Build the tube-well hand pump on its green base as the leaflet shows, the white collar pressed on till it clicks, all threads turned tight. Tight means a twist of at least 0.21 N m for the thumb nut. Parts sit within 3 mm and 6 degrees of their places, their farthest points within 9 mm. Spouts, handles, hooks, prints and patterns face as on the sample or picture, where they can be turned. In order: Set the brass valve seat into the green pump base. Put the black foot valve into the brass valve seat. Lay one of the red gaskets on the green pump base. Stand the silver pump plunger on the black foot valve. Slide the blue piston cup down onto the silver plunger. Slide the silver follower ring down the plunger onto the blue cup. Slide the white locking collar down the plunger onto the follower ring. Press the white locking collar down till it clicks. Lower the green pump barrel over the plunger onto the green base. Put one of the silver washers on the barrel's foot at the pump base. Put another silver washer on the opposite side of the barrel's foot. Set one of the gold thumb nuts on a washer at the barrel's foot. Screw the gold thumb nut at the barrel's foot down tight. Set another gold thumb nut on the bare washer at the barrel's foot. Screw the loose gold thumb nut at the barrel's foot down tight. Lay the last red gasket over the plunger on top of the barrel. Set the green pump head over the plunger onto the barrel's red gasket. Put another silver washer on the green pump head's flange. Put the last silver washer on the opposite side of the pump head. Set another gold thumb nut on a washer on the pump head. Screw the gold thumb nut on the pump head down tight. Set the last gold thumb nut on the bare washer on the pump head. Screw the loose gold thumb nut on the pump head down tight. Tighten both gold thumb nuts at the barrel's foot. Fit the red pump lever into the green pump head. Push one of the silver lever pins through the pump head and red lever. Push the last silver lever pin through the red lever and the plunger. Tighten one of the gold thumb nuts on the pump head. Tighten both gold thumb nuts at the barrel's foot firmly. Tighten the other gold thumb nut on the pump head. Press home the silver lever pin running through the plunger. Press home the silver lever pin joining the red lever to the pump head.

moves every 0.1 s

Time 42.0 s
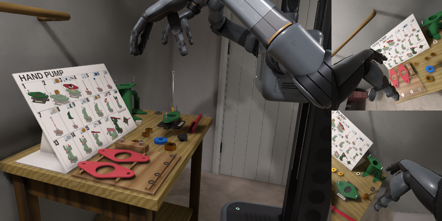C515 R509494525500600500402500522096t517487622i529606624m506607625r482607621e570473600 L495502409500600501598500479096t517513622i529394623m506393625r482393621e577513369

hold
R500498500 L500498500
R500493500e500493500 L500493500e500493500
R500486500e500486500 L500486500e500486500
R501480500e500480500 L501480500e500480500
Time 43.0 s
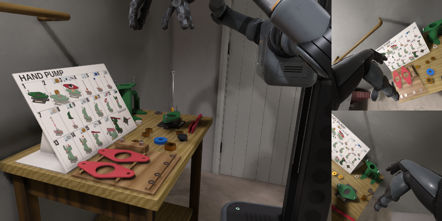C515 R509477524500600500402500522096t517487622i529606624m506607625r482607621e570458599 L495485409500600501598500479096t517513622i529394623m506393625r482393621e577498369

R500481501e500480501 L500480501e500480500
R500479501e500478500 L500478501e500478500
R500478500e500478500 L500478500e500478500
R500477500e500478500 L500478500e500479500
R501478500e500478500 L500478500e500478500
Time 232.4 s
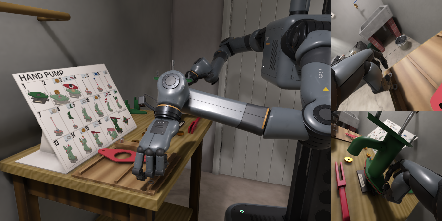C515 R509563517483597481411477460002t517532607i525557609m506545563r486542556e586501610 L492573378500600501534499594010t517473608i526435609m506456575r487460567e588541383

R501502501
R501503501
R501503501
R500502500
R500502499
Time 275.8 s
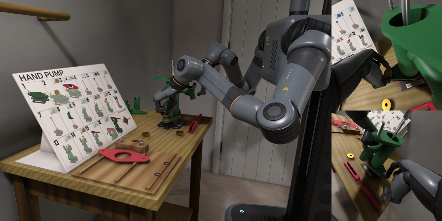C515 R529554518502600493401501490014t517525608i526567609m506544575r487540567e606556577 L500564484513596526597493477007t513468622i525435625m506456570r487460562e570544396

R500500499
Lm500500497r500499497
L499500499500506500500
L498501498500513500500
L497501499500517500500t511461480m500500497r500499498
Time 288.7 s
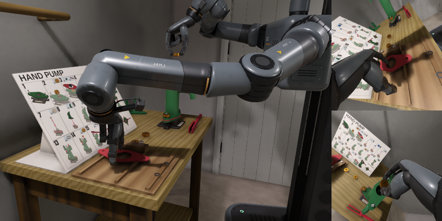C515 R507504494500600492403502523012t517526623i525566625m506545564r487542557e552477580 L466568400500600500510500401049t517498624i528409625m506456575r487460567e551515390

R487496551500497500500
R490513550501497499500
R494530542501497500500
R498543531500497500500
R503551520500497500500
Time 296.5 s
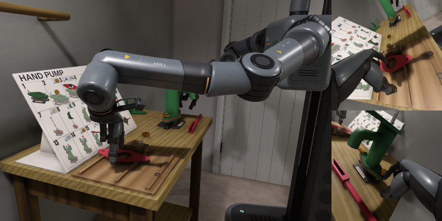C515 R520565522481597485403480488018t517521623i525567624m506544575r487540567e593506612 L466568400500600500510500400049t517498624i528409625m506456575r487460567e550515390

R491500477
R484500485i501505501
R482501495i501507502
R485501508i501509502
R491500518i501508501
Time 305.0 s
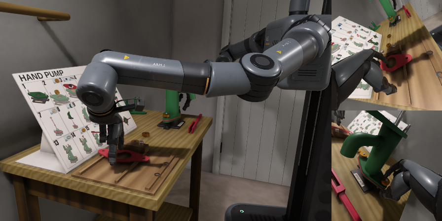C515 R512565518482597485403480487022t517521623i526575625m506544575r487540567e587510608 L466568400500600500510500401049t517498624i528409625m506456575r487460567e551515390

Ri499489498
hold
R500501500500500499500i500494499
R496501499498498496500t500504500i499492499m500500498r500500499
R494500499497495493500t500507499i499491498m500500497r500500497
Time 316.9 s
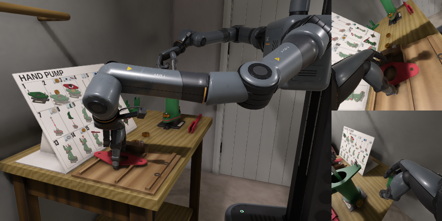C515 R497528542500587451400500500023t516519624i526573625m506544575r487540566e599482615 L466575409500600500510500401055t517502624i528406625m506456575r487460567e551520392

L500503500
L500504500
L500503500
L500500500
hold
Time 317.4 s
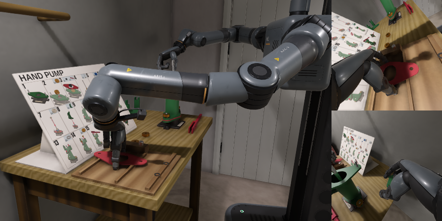C515 R498528542500587451400500500023t516519624i526573625m506544575r487540566e599482615 L466576409500600500510500401055t517502624i528405625m506456575r487460567e551521393

hold
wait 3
Lt500499500i500501500
Lt500495501i499505501m500500499r500500499
Lt500494501i499506501m500500497r500500497
hold
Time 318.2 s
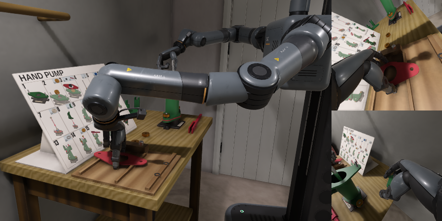C515 R498528542500587451400500500023t516519624i526573625m506544575r487540566e599482615 L466576409500600500510500401050t517498624i528408625m506456573r487460565e551521393

Lm500500497r500500497
Li500504500m500500497r500500497
Lm500500497
Lm500500497r500499498
Lt500498500r500499498
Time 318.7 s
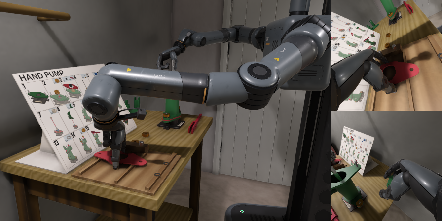C515 R497528542500587451400500500023t516519624i526573625m506544575r487540566e599482615 L466576409500600500510500401048t517497624i528409625m506456569r487459561e551521393

Li500503500m500500498
Lt500498500
L500498499t500498500i500504500
L501493500t500497500
L500489500t500497500i500503500
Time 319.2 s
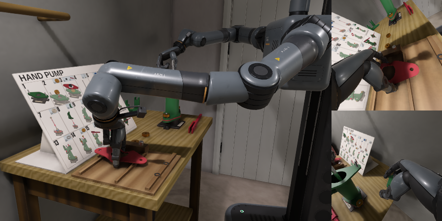C515 R497528542500587451400500500023t516519624i526573625m506544575r487540566e599482615 L466574409500600500510500401046t517496624i527412625m506456567r487459560e551520392

L500488500
L500490500m500500501
Lt500500499i500501500m500500502r500500501
L500498500m500500503r500500502
Lr500501503
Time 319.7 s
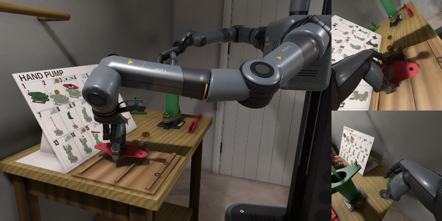C515 R497528542500587451400500500023t516519624i526573625m506544575r487540566e599482615 L466571409500600500510500401045t517495623i527412625m506456569r487459561e552519391

Lt500499500m500500502
L500500500m500500502r500501502
Lm500500502
L501495504m500500502r500500502
L502485510
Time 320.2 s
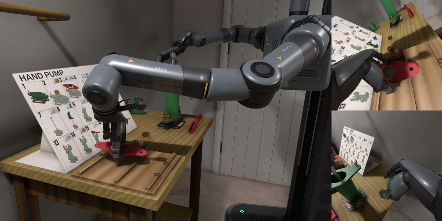C515 R497528542500587451400500500023t516519624i526573625m506544575r487540566e599482615 L466569410500600500510500401045t517495624i527412625m506456572r487460564e552519391

L504478515500499500500
L505476520m500500501
L506476522
L507475523
L507476523
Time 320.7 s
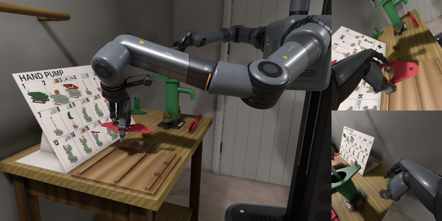C515 R497528542500587451400500500023t516519624i526573625m506544575r487540566e599482615 L469556421500600500511500401045t517495624i527412625m506456573r487460565e554519388

L508477523
L508477523
L508477523
L508477523
L508478523
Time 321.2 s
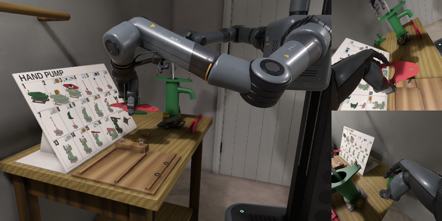C515 R497528542500587451400500500023t516519624i526573625m506544575r487540566e599482615 L473545432500600500511500401045t517495624i527412625m506456573r487460565e555518387

L509478524
L509478524
L509478524e496493500
L509479524
L509479524
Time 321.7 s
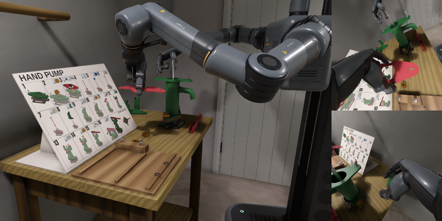C515 R497528542500587451400500500023t516519624i526573625m506544575r487540566e599482615 L478533445500600500511500401045t517495624i527412625m506456573r487460565e553515388

L510480525
L510480525
L510480525
L510481525
L510481525
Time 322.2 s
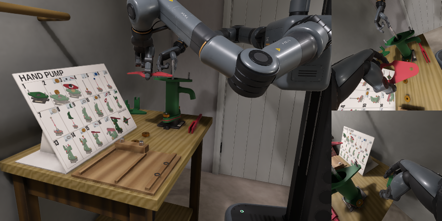C515 R497528542500587451400500500023t516519624i526573625m506544575r487540566e599482615 L484522460501600500511500401045t517495624i527412625m506456573r487460565e549513391

L511481526
L511482526
L511482526
L512483527
L512484527
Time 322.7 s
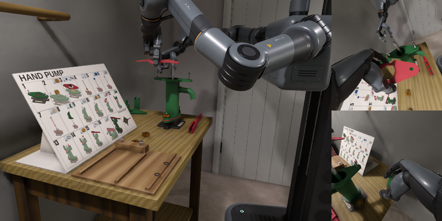C515 R497528542500587451400500500023t516519624i526573625m506544575r487540566e599482615 L490512474501600500511500401045t517495624i527412625m506456573r487460565e544510396

L512485527
L513486528
L514488528500501500500
L515492529
L515494529
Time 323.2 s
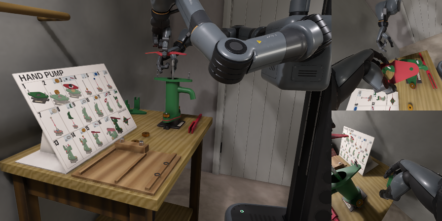C515 R497528542500587451400500500023t516519624i526573625m506544575r487540566e599482615 L497506489501600499510499400045t517495624i527412625m506456573r487460565e539507403

L516499529
L516505527501501500500
L514513522
L509519514
L505523506
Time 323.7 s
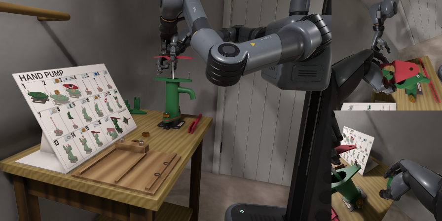C515 R497528542500587451400500500023t516519624i526573625m506544575r487540566e599482615 L504511500501600500509500400045t517495624i527412625m506456573r487460565e537510409

L502523501
L500520500
L500515500
L501510500
hold
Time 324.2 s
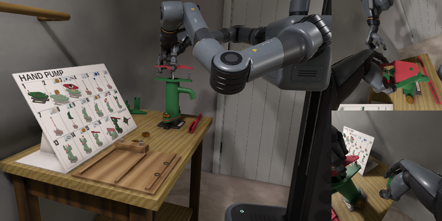C515 R497528542500587451400500500023t516519624i526573625m506544575r487540566e599482615 L504520501501600500509500400045t517495624i527412625m506456573r487460565e539515407

hold
hold
L499500500
hold
L500500500
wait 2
L500501499499499500500
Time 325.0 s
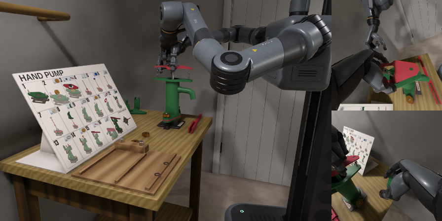C515 R497528542500587451400500500023t516519624i526573625m506544575r487540566e599482615 L504521500501600500509500400045t517495624i527412625m506456573r487460565e539515407

L500502499
L500503499500498499500
L500504499500498499500
L500505499
L500507499500499500500
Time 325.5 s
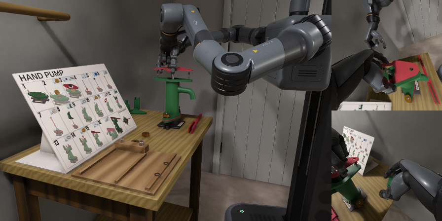C515 R497528542500587451400500500023t516519624i526573625m506544575r487540566e599482615 L504523500502600499512499401045t517495624i527412625m506456573r487460565e540515406

L500506500
L500504500
L500503500
L500503500
L500502501
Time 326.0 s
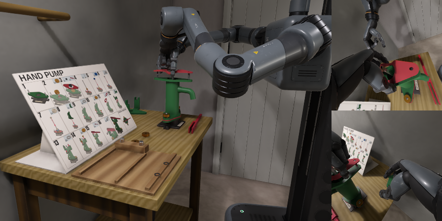C515 R497528542500587451400500500023t516519624i526573625m506544575r487540566e599482615 L504525500502600499512499401045t517495624i527412625m506456573r487460565e541517406

L501501501
L500501501
L499501500
L499501499
L499501498
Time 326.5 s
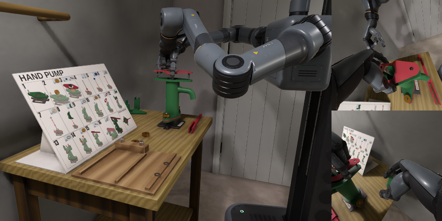C515 R497528542500587451400500500023t516519624i526573625m506544575r487540566e599482615 L504525500502600499512499401045t517495624i527412625m506456573r487460565e541517406

L500501498
L501501498
L502501499
L502501501
L501501501
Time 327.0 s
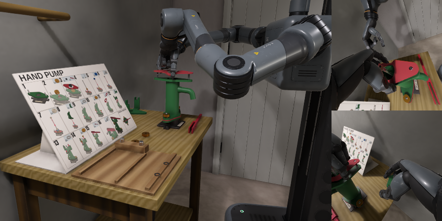C515 R497528542500587451400500500023t516519624i526573625m506544575r487540566e599482615 L504526500502600499512499401045t517495624i527412625m506456573r487460565e541517405

L499501501
L499502500
L500503500
L500503500
L500503500
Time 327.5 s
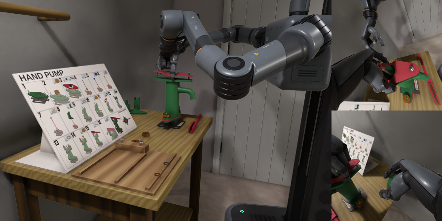C515 R497528542500587451400500500023t516519624i526573625m506544575r487540566e599482615 L504527500502600499512499401045t517495624i527412625m506456573r487460565e541518405

hold
hold
hold
L499499500
hold
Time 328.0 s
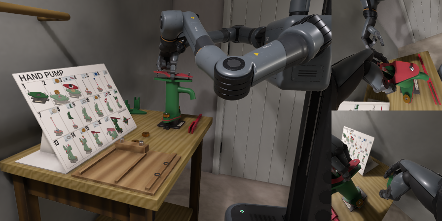C515 R497528542500587451400500500023t516519624i526573625m506544575r487540566e599482615 L504528500502600499512499401045t517495624i527412625m506456573r487460565e542518405

L499500500
L498500501
hold
L500500500
hold
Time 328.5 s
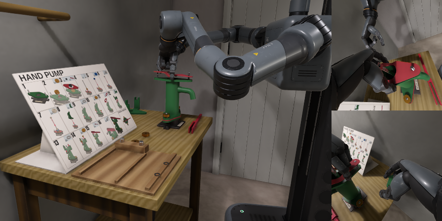C515 R497528542500587451400500500023t516519624i526573625m506544575r487540566e599482615 L503528500502600499512499401045t517495624i527412625m506456573r487460565e541518406

hold
hold
hold
Lt500499500i500501500
Lt500501500i500499500
Lt500502500i500498500
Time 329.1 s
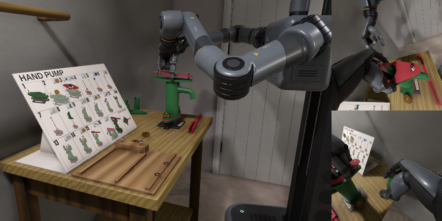C515 R497528542500587451400500500023t516519624i526573625m506544575r487540566e599482615 L503528500502600499512499401045t517495624i527412625m506456573r487460565e541518406

Lt500503500i500497500
Lt500503500i500497500
Lt500510500i501491500m500500501r500500501
Lt500511500i501489500
Lt501507500i501493500m500500501r500500501
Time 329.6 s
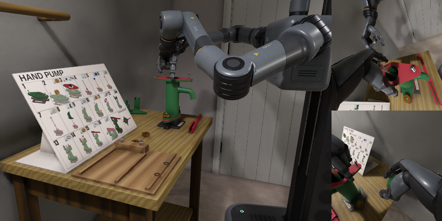C515 R497528542500587451400500500023t516519624i526573625m506544575r487540566e599482615 L503528500502600499512499401064t516507623i529399625m506456574r487460566e541518406

L500500500t500501500i500499500m500500501r500500501
Li500502500
Lt500499500
Li500501500
L501500499
L502497499
L502490499
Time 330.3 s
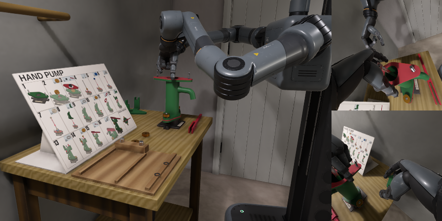C515 R497528542500587451400500500023t516519624i526573625m506544575r487540566e599482615 L504528500502600499512499401062t517507624i528401625m506456575r487460566e541518405

L501483500
L501478500
L501482500
L500491500
hold
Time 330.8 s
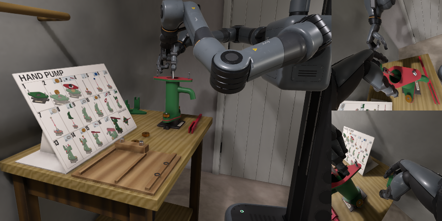C515 R497528542500587451400500500023t516519624i526573625m506544575r487540566e599482615 L504520500502600499512499401062t517507623i528401625m506456575r487460566e539514407

hold
hold
hold
L500493499502498496500
L498487498504495493500
L497488496507492490500
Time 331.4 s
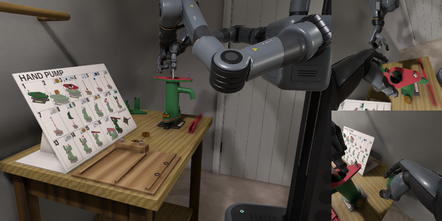C515 R497528542500587451400500500023t516519624i526573625m506544575r487540566e599482615 L504517500507600502516501401062t517507623i528401625m506456575r487460566e539514407

L496493494508491487500
L496497493509490486500
L496499493509490486500
L496500493509490486500
L496500493509490486500
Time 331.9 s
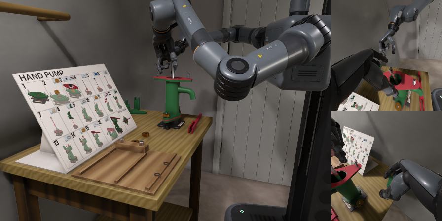C515 R497528542500587451400500500023t516519624i526573625m506544575r487540566e599482615 L502514497529593521535510407062t517507623i528401625m506456575r487460566e543519404

L496500493509490486500
L496501493509490486500
L496502493509490486500
L496502493509490486500
L496502493509490487500
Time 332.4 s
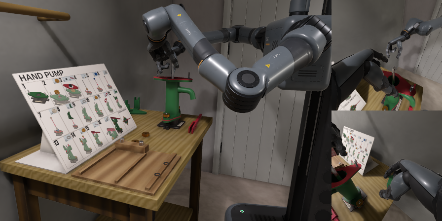C515 R497528542500587451400500500023t516519624i526573625m506544575r487540566e599482615 L501514494545580541553513416062t517507623i528401625m506456575r487460566e548525400

L497503493509490486500
L498504493509490486500
L498505493509490486500
L498505494509490486500
L498505494509490486500
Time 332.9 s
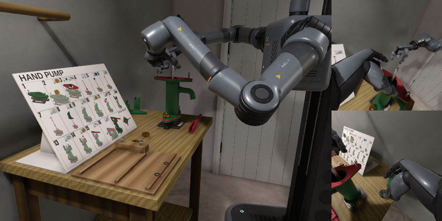C515 R497528542500587451400500500023t516519624i526573625m506544575r487540566e599482615 L499516491554556564572509431062t517507623i528401625m506456575r487460566e556533397

L498506495509490487500
L499506496509490487500
L500507497508491487500
L501506499507492489500
L501504500504495494500
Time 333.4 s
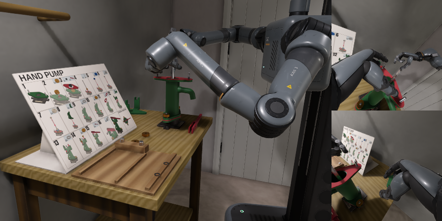C515 R497528542500587451400500500023t516519624i526573625m506544575r487540566e599482615 L499518490551532580584500446062t517507623i528401625m506456575r487460566e566540395

hold
hold
hold
Li500499500m500500504
Lt500502500i500496500m500496522
Lt500505499i501494499m500475542
